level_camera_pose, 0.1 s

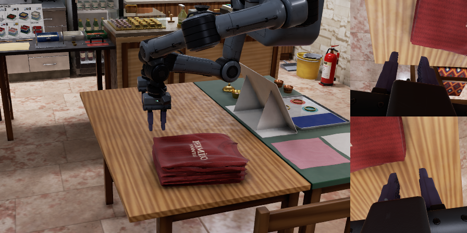R -87 647 1636, 1 100 0, -98 1 -18, 34. L -52 646 1440, 0 100 -1, 98 0 19, 34. Base. Camera 887, 1 39 92, 100 -2 0
R478662659501600500402501482034 L487662610500600499598500519034 B500500500

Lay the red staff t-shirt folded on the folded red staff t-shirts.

R479662660500600500402500482074 L488662609500600499598501519074
